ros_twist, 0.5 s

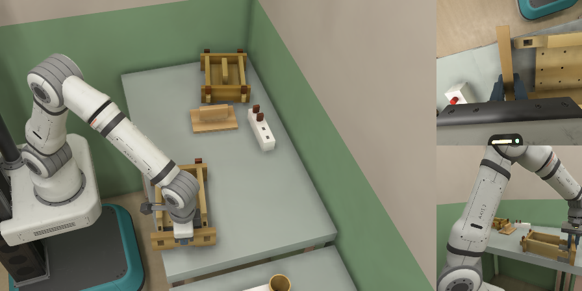R 376 -375 58, 0 0 -100, 20 98 0, 15. Base. Camera 250 -961 1152, 22 60 -77, 95 -31 3

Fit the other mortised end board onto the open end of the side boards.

twist: {linear: {x: 0.004, y: 0.028, z: -0.014}, angular: {x: 0.00, y: 0.00, z: 0.00}}
gripper: {position: 0.000}
cmd_vel: {linear: {x: 0.000, y: 0.000}, angular: {z: 0.000}}
